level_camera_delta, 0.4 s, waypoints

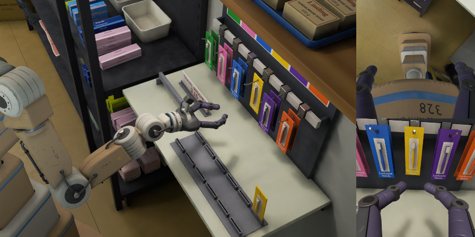R 135 932 897, 88 19 44, 45 -1 -89, 28, tips 0 -23 146, 0 22 146. L -471 687 1048, 0 100 0, 89 0 -45, 126, tips 0 75 146, 0 -74 147. Base. Camera 1124, 1 73 68, 100 -1 0

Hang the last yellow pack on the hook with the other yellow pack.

R526522338501499499500t500499500i500500500 L500500500 B500500500
